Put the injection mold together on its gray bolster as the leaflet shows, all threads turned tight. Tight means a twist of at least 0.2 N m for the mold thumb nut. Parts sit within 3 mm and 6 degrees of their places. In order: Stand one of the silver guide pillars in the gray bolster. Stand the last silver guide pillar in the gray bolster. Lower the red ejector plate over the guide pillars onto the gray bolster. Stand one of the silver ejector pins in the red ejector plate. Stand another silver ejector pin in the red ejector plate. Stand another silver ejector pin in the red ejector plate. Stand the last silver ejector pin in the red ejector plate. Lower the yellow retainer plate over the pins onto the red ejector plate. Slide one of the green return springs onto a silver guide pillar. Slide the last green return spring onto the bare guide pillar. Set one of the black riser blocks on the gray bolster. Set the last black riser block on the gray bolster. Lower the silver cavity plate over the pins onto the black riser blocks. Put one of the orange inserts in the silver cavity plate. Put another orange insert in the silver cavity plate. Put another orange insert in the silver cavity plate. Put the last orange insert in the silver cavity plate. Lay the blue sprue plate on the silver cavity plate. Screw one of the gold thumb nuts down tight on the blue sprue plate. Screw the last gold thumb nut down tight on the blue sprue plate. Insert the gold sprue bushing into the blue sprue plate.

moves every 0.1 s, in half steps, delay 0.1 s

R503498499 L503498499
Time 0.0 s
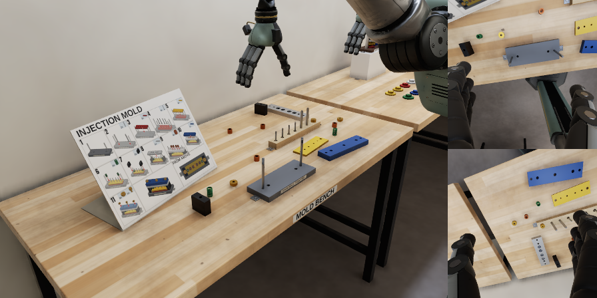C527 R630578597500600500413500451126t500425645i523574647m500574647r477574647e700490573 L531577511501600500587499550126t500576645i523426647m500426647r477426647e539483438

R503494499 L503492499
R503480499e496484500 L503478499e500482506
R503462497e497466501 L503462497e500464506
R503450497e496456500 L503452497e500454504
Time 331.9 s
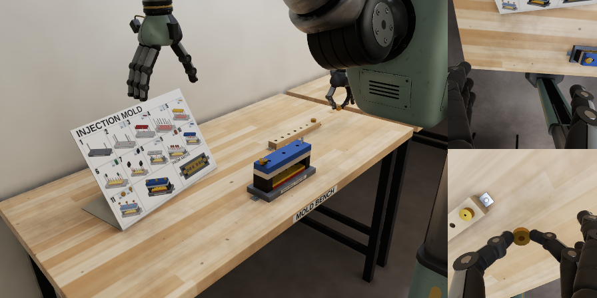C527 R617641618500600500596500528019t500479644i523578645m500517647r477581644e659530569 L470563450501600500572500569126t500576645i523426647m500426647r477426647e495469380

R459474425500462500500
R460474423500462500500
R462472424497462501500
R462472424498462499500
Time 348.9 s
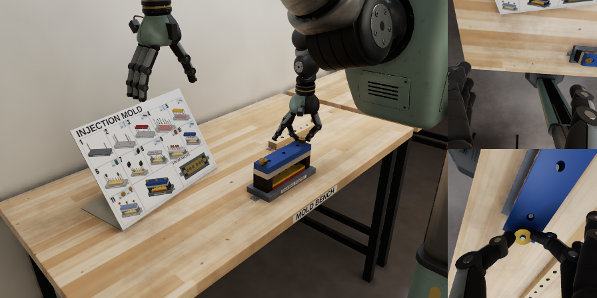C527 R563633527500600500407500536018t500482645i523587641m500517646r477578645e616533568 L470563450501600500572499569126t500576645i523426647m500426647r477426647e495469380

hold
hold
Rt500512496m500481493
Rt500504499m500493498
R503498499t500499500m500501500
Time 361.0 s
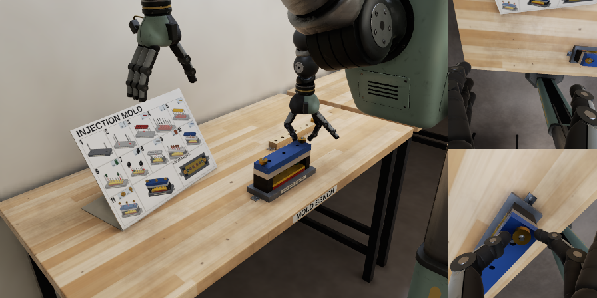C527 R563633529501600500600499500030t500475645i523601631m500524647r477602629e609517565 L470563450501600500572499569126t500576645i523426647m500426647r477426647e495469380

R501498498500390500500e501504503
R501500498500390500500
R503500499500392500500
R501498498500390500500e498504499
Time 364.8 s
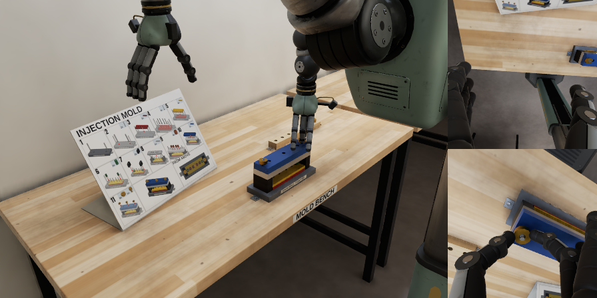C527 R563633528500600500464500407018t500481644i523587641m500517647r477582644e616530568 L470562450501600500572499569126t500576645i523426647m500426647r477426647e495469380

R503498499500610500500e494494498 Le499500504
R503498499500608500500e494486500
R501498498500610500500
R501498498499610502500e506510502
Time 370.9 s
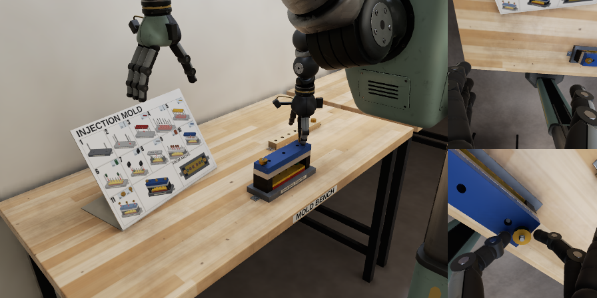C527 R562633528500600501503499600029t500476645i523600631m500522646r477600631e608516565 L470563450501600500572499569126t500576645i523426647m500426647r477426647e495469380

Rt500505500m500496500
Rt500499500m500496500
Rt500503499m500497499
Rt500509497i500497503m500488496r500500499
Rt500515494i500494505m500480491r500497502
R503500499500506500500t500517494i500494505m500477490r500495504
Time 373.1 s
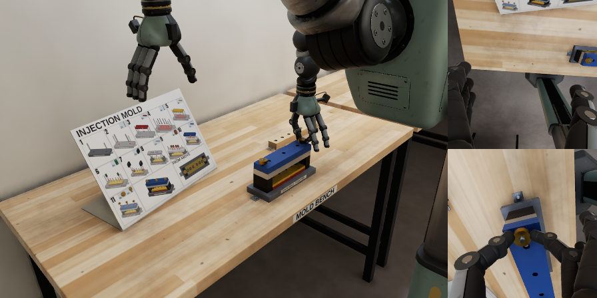C527 R563634528500600499546500411019t500481644i523580644m500517646r477581644e615529568 L470563450501600500572499569126t500576645i523426647m500426647r477426647e495469380

R503498499500558500500
R503496499500520500500
R502498501t500512495i500498500m500481492r500499500
Rt500508498i500498501m500488496r500498501
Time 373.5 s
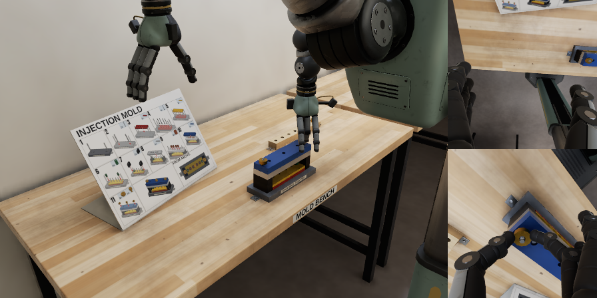C527 R564634528500600499503499400019t500481644i523579645m500517646r477581644e616531568 L470563450501600500572499569126t500576645i523426647m500426647r477426647e495469380

Rt500506498m500491497
R503498499500506500500t500507498m500488496r500498501
R503498499500540500500t500510497i500501500m500485494r500499500
R503498499500576500500m500484494e502504501
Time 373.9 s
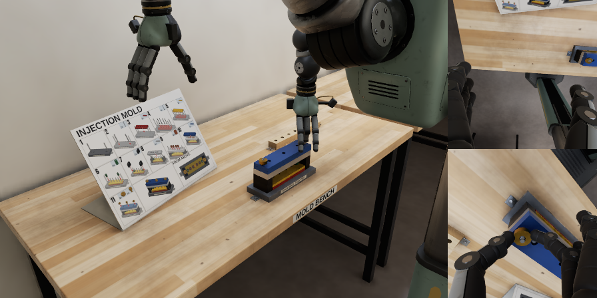C527 R563634528500600499497499400020t500480645i523577646m500518646r477579645e616531568 L470563450501600500572499569126t500576645i523426647m500426647r477426647e495469381

R503498499502592501500t500511496m500483493r500499500
R501498498502596501500t500511496m500481493e492488499
R501498498500594500500t500514495i500500499m500477491
R501498498500588500500t500516493m500474488
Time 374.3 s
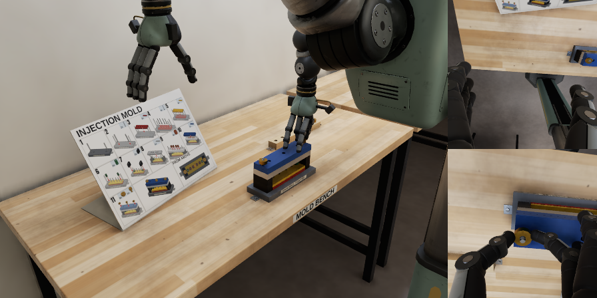C527 R563634527500600500434500425019t500481645i523578645m500518646r477578645e616532568 L470563450501600500572499569126t500576645i523426647m500426647r477426647e495469380

R502498501500556500500t500515494i500499500m500476489
Rt500510496i500499501m500483493r500499500
Rt500511496m500481493
Rt500513495m500478491
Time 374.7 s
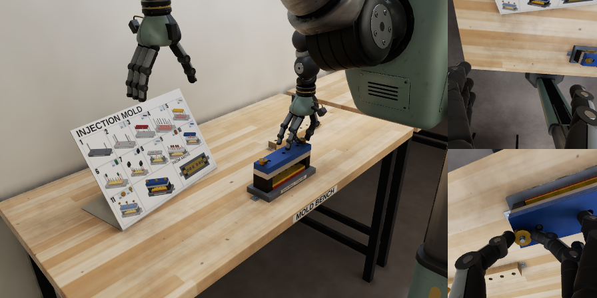C527 R563634527500600500413500451019t500481644i523578645m500518646r477577645e616533568 L470563450501600500572499569126t500576645i523426647m500426647r477426647e495469380

R503498499500508500500t500517493m500472487r500501500e496496499
R502498501500546500500t500519492i500500499m500469485e498500499
R502498501500580500500t500521490m500467482e494486500
R503498499500560500500t500522490i500501499m500466481
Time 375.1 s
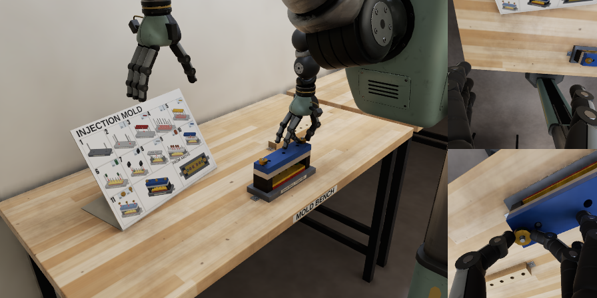C527 R563634527500600500404500472018t500482644i523576646m500517646r477578645e616533568 L470563450501600500572499569126t500576645i523426647m500426647r477426647e495469381

hold
R503498499499504502500t500520492m500469484
Rt500522490m500466481
hold
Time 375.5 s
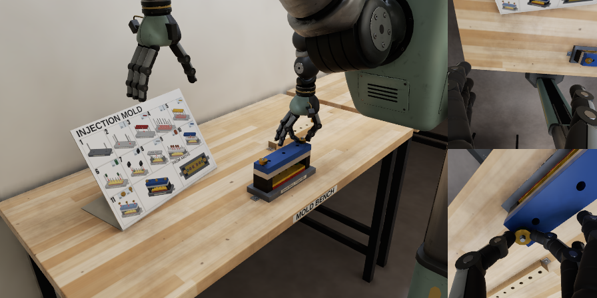C527 R563634527500600500400500490018t500482644i523577645m500517646r477578645e615531568 L470563450501600500572499569126t500576645i523426647m500426647r477426647e496470380

R503498499500506500500
R503498499500536500500
R503498499500562500500
R503498499500548500500
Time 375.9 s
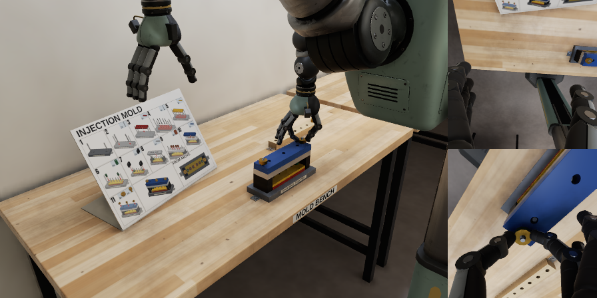C527 R563634527500600500400500508017t500482644i523577645m500517646r477578645e615532568 L470563450501600500572499569126t500576645i523426647m500426647r477426647e496470380

hold
hold
hold
R502500501500528500500
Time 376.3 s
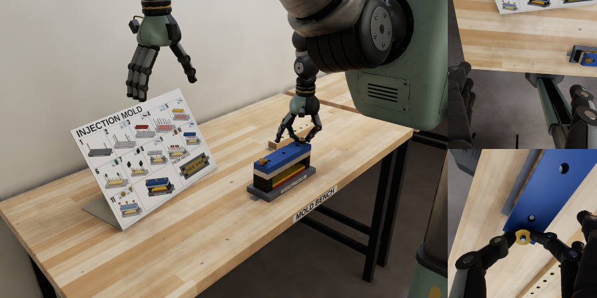C527 R563633527500600500403500522017t500482644i523577645m500517646r477578645e616533568 L470563450501600500572499569126t500576645i523426647m500426647r477426647e496470380

R502500501500552500500
R502498501502540501500e496502499
hold
hold
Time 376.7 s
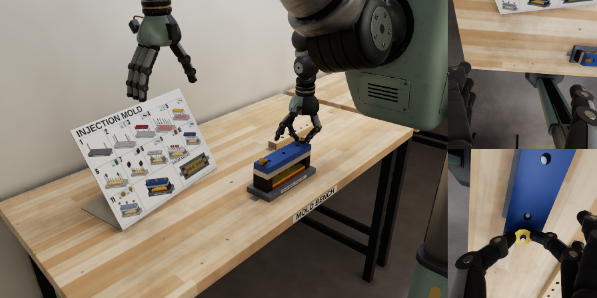C527 R563633527500600500411500546017t500482644i523577645m500517646r477578645e616534568 L470563450501600500572499569126t500576645i523426647m500426647r477426647e496470380

hold
R502500501499526502500
R502500501499546502500
R502500501500534500500
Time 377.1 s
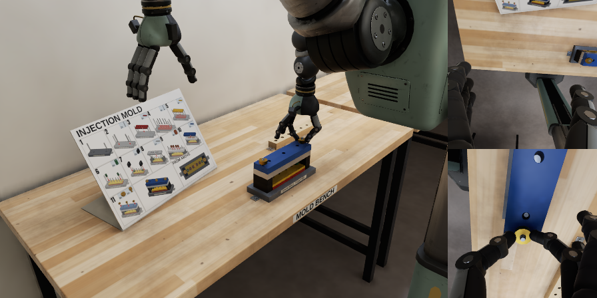C527 R563633527500600500417500556017t500482644i523577645m500517646r477578645e616534568 L470563450501600500572499569126t500576645i523426647m500426647r477426647e496470380

hold
R505508498t500514493i500501500m500474486r500501500
hold
Rt500515493i500501500m500473486r500501499
Rt500509496i500507497m500480491r500506496
Rt500498500i500515491m500496498r500516490
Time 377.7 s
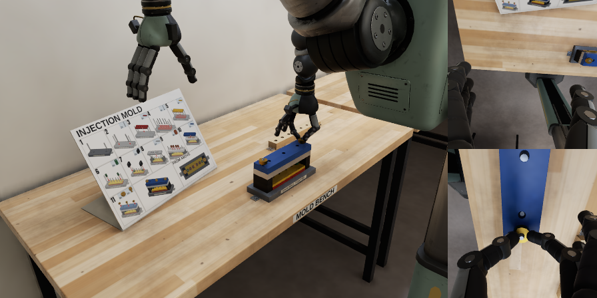C527 R562632528500600500423500564009t500487642i523579645m500513645r477579645e616534568 L470563450501600500572499569126t500576645i523426647m500426647r477426647e496470381

Rt500489503i500517490m500508502r500520488
Rt500488503i500513491m500510502r500515490
Rt500486504i500511491m500512503r500510492
Rt500484504i500504496
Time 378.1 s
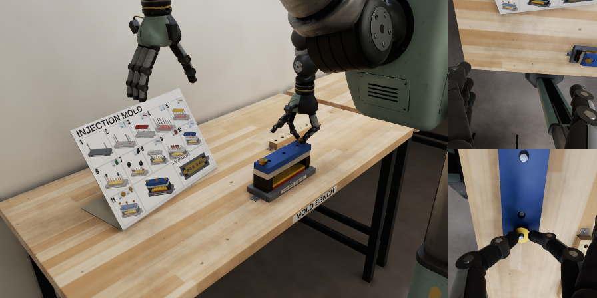C527 R562633528500600500423500564015t500486642i523597634m500518646r477598633e616534568 L470563450501600500572499569126t500576645i523426647m500426647r477426647e496470381

Rt500483504m500502500r500502498
Rt500482505m500499500r500505496
Rt500481505
hold
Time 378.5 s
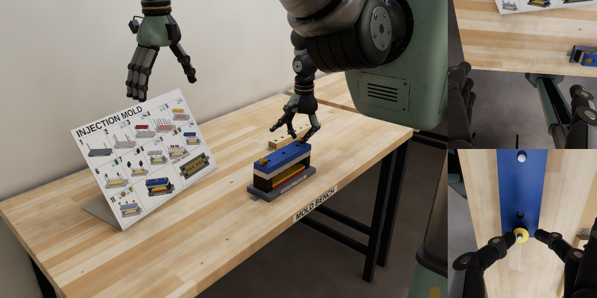C527 R562633528500600500423500564028t500478644i523596634m500524647r477598634e616534568 L470563450501600500572499569126t500576645i523426647m500426647r477426647e496470380

Rt500502500
Rt500507499
Rt500508498
hold
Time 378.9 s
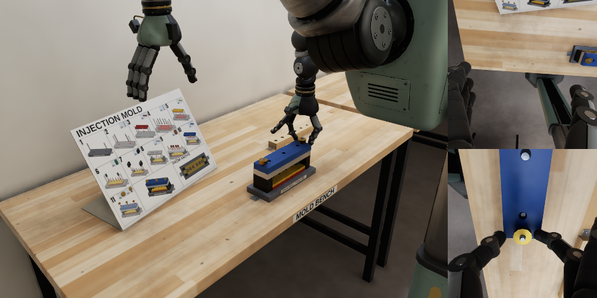C527 R563634528500600500423500564036t500470646i523596635m500523647r477601630e616535568 L470563450501600500572499569126t500576645i523426647m500426647r477426647e496470380

Rt500503499
R503498499
R503496499499494502500
R503496499499458502500e498488499
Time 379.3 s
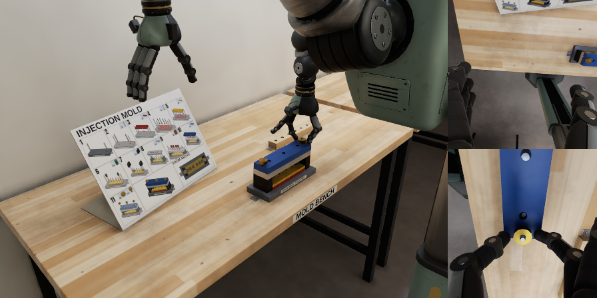C527 R563633527500600500423500564031t500475645i523596635m500523647r477602630e616535568 L470563450501600500572499569126t500576645i523426647m500426647r477426647e496470380

R503498499500420500500
R503498499500404500500
R504500500500402500500
R504500500500402500500e494484500
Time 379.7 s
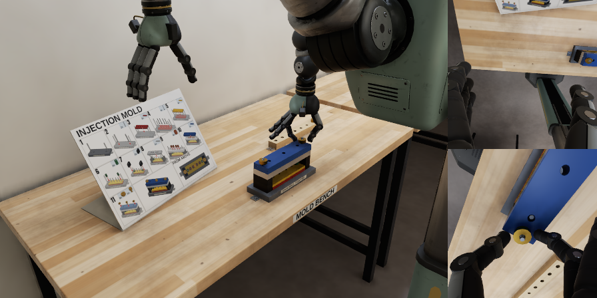C527 R563633527500600500400500510031t500475645i523596635m500523647r477602630e616532568 L470563450501600500572499569126t500576645i523426647m500426647r477426647e496469380

R504498500500402500500
R504498500500400500500
R504498500500400500500e493484497
R504498501500402500500
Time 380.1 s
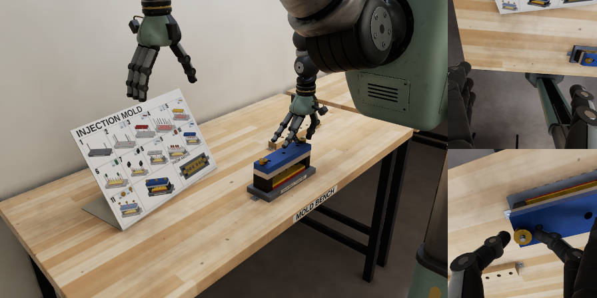C527 R563633527500600499421500439031t500475645i523596635m500523647r477602630e615529568 L470563450501600500572499569126t500576645i523426647m500426647r477426647e496470380

R504500501500402500500
R504500501500400500500e493484497
R504498501500408500500
R504498500500444500500
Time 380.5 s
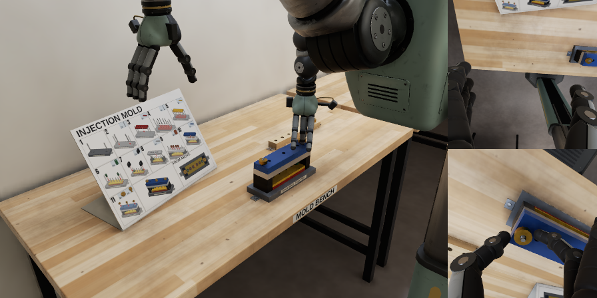C527 R563633528500600499483500401031t500475645i523596635m500523647r477602630e614526568 L470563450501600500572499569126t500576645i523426647m500426647r477426647e496470380

R503498499500480500500
hold
Rt500502500i500506494m500498500
Rt500505500m500494500
Rt500505500
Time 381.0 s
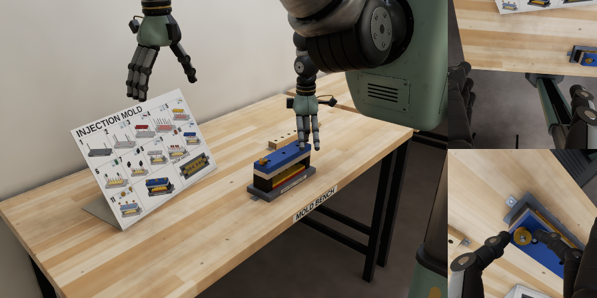C527 R563633528501600499500499400029t500476645i523597634m500522647r477602630e613524567 L470563450501600500572499569126t500576645i523426647m500426647r477426647e496470380

R503500499t500505500m500494500
Rt500505500m500499500
Rt500501500m500497499
Rt500506498i500503497m500488496r500499500
Rt500512495i500501500m500479491r500496503
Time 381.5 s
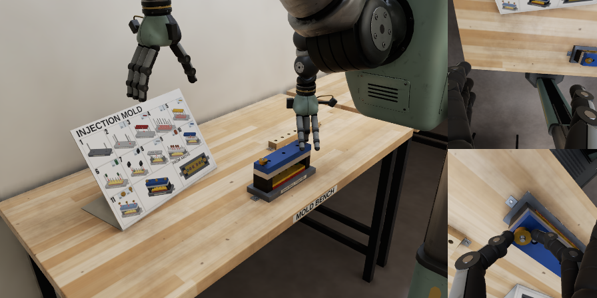C527 R563633528501600500499500400021t500480645i523598633m500519647r477602630e613525567 L470563450501600500572499569126t500576645i523426647m500426647r477426647e496470380

Rt500516493i500497502m500475488r500494505
R502498501499510502500i500495504m500476489r500494504
R502498501499520502500t500515494i500494505m500476489r500496503
R500500500502514501500i500493505r500497502
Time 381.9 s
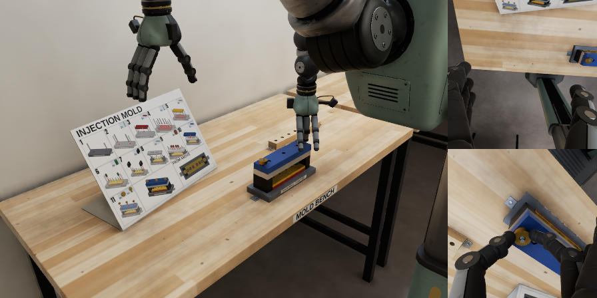C527 R564633528500600499494499400016t500482644i523595636m500516646r477591638e614525568 L470563450501600500572499569126t500576645i523426647m500426647r477426647e496470380

R500500500502506501500i500496503
R500500500500502500500i500497502
Rt500511496i500498501m500478491r500501499
R499500502500504500500t500507498i500501499m500485495r500503498
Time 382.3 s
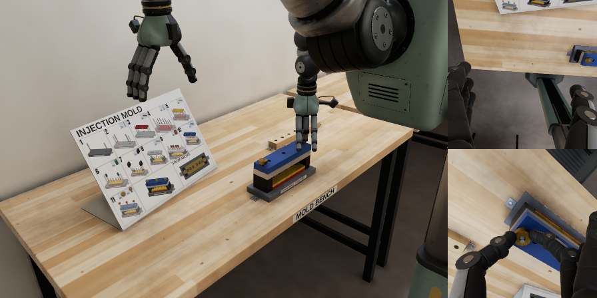C527 R564633528501600500490500401015t500483644i523589640m500516646r477587641e614525567 L470563450501600500572499569126t500576645i523426647m500426647r477426647e496470381

R499502502499524502500t500503499m500491497r500506496
R500502500499546502500i500503498m500492497r500509494
R500500500500554500500t500503499i500503498m500491497r500509493e498506499
R497500501500552500500i500503498
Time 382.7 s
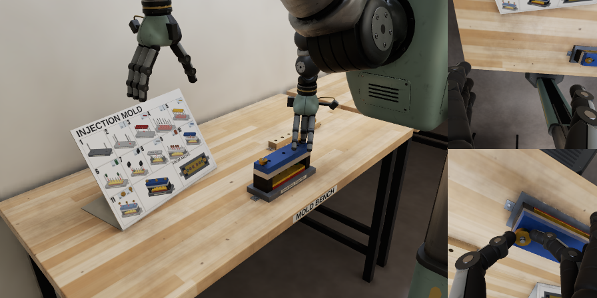C527 R564633527500600499468500405017t500482644i523590639m500517647r477592638e614526568 L470563450501600500572499569126t500576645i523426647m500426647r477426647e496470381

R497502501500534500500
R500502500500514500500i500503498r500505496
hold
Ri500503497
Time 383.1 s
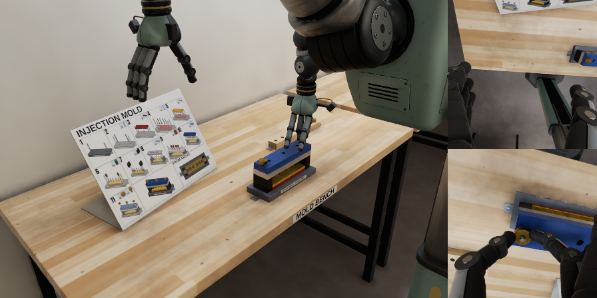C527 R563633527500600499450500413017t500482644i523594636m500517646r477593637e614527568 L470563450501600500572499569126t500576645i523426647m500426647r477426647e496470381

Rt500503499i500502498m500493498r500503497
Rt500501500i500501500m500498500r500501500
Rt500499500i500499501m500501500r500499501
hold
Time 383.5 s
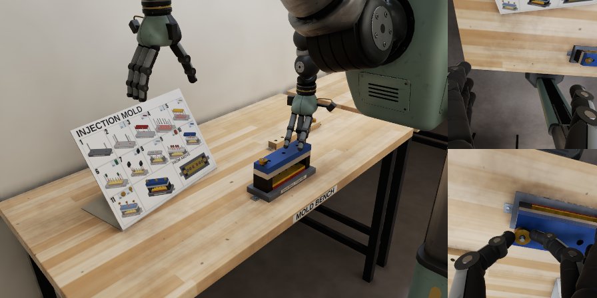C527 R563633527500600499450500414019t500481644i523597634m500517647r477594636e614527568 L470563450501600500572499569126t500576645i523426647m500426647r477426647e496470381

Rt500499500m500501500
Rt500499500
Rt500497500m500503500
Rt500496500m500503500
Rt500496500
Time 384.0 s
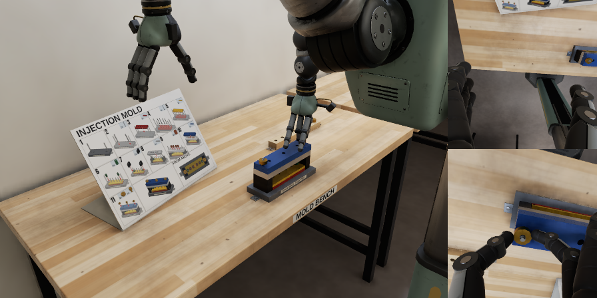C527 R563633528500600500450500414024t500479644i523592638m500520647r477594637e614527568 L470563450501600500572499569126t500576645i523426647m500426647r477426647e496470380

Rt500498500i500505496m500502500r500503498
Ri500504497r500506495
Ri500504497
Ri500509492r500507494
Ri500508493
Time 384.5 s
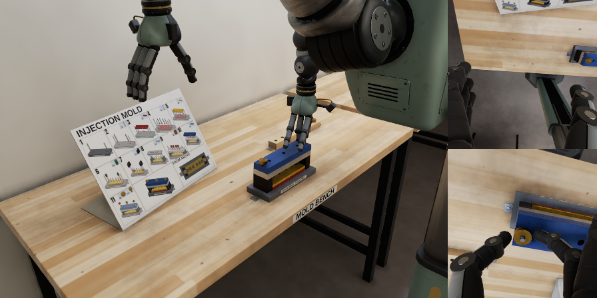C527 R563633528500600499450500414029t500476644i523594637m500522647r477597635e614527568 L470563450501600500572499569126t500576645i523426647m500426647r477426647e496470380

Ri500507494r500504497
R502496501i500506495r500504496
R503474503t500499501r500503497
R507452509500498500500r500502498
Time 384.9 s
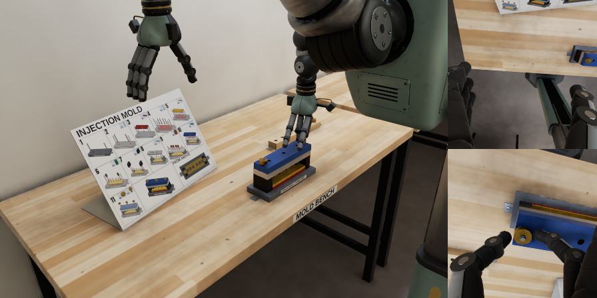C527 R563632528500600499450500414029t500476644i523599632m500523647r477601631e614527568 L470563450501600500572499569126t500576645i523426647m500426647r477426647e496470380

R515446536500492500500i500502498
R524454568500486500500t500501500
R531472588500484500500t500501500i500501499e576474514
R534490598500484500500i500502498e572486510
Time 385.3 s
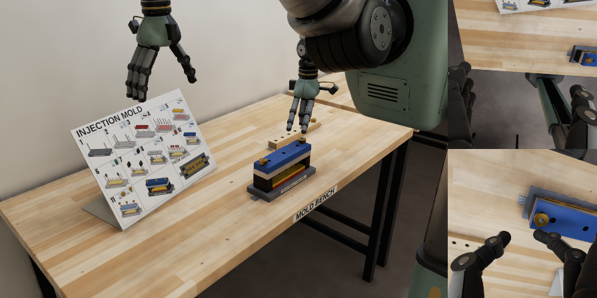C527 R567622538500600500456500410030t500475645i523601631m500523647r477602629e623520569 L470563450501600500572499569126t500576645i523426647m500426647r477426647e496470380

R531502599500482500500i500503497e564496507
R532510597500482500500e552502504
R531512594500482500500
R531514594500482500500
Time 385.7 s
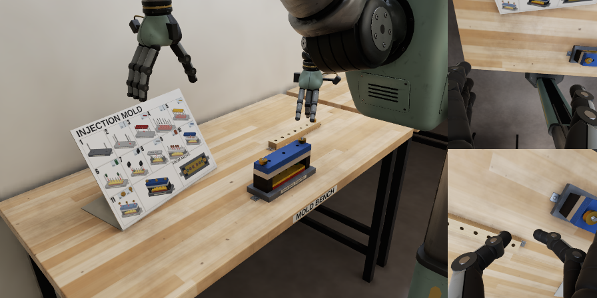C527 R574623560500600499468499405029t500476645i523601631m500523647r477602629e638519571 L470562450501600500572499569126t500576645i523426647m500426647r477426647e496470380

R531516594500482500500
R532516597502482501500
R531516594502482501500
R531516594502482501500e500504500
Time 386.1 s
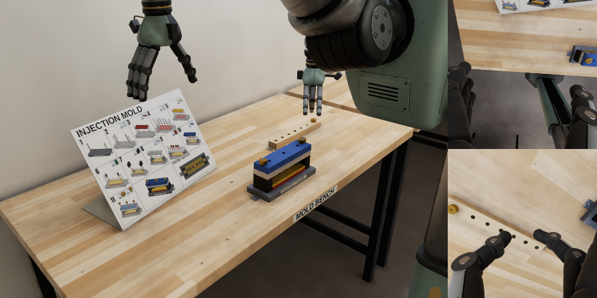C527 R581627581500600498482499402029t500476645i523601631m500523647r477602629e645521571 L470563450501600500572499569126t500576645i523426647m500426647r477426647e496469380

R529518594500482500500e493512501
R529520594500482500500e492526503
R531528590502484501500e480524503
R529536587502484501500e473530504
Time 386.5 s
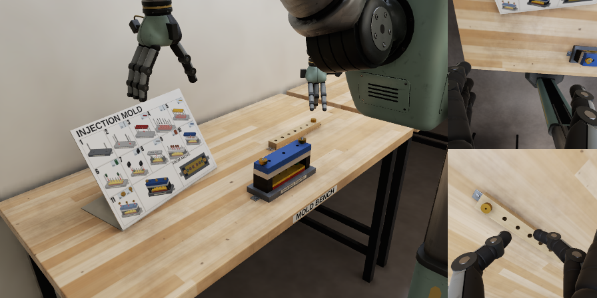C527 R588632603500600498495498400029t500476645i523601631m500523647r477602629e646524571 L470563450501600500572499569126t500576645i523426647m500426647r477426647e496470380

R523550576501486503500e464546503
R520564562500488500500e455552499 Le498502506
R513562538502492501500
R504548510
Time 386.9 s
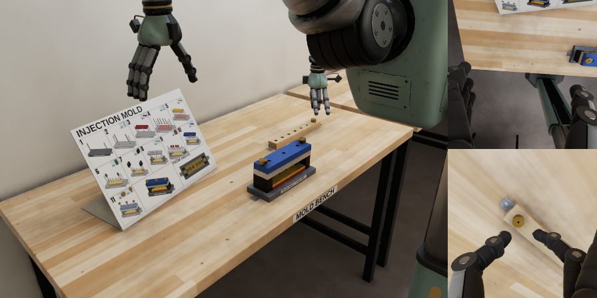C527 R594644618500600498505498400029t500476645i523601631m500523647r477602629e638532571 L470563450501600500572500569126t500576645i523426647m500426647r477426647e495469380

R501524498
hold
hold
hold
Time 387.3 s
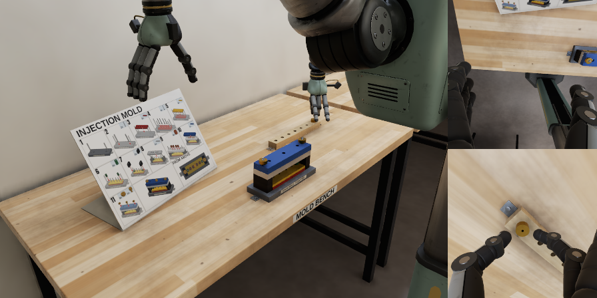C527 R594649619500600498506498400029t500476645i523601631m500523647r477602629e636537571 L470563450501600500572500569126t500576645i523426647m500426647r477426647e496470380

hold
hold
R501498498
R499498497
hold
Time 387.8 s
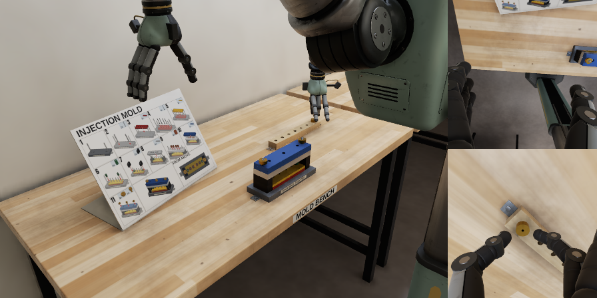C527 R594649619500600499506499400029t500476645i523601631m500523647r477602629e636537571 L470563450501600500572499569126t500576645i523426647m500426647r477426647e496470380

hold
hold
R501502496
R501508496499500497500
R501512496
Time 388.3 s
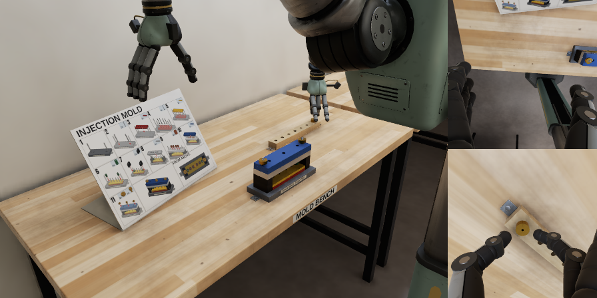C527 R593649619500600499506499400029t500476645i523601631m500523647r477602629e636537571 L470563450501600500572499569126t500576645i523426647m500426647r477426647e496470380

R501514498500500500500
R501516498
R501516496
R503508497
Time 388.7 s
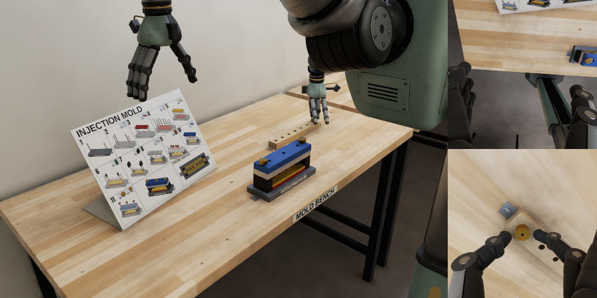C527 R593653619500600498506498400029t500476645i523601631m500523647r477602629e633539571 L470563450501600500572499569126t500576645i523426647m500426647r477426647e496470380

hold
hold
Rt500504500i500502498m500496500
Rt500506500m500494500
hold
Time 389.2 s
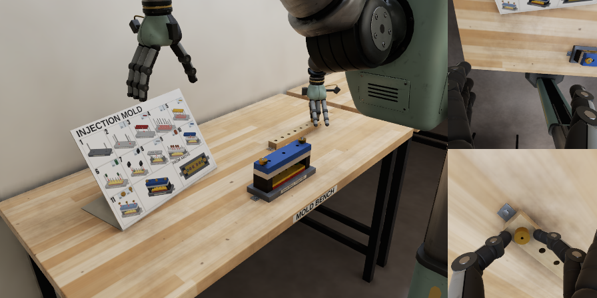C527 R594654619500600498506498400028t500476645i523600631m500522647r477602629e633540571 L470563450501600500572499569126t500576645i523426647m500426647r477426647e496470380

Rt500506500m500494500
Rt500506500m500494500
Rt500502499m500496498
Rt500505497i500501499m500491496r500497503
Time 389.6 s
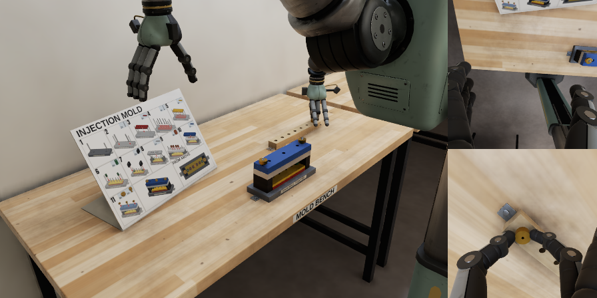C527 R594654619500600498506498400018t500482646i523600632m500517648r477602629e633540571 L470563450501600500572499569126t500576645i523426647m500426647r477426647e496470380

Rt500507497i500497503m500488495r500494505
Ri500494505
Rt500508498i500493505m500488496r500494505
Rt500508497i500494505r500494505
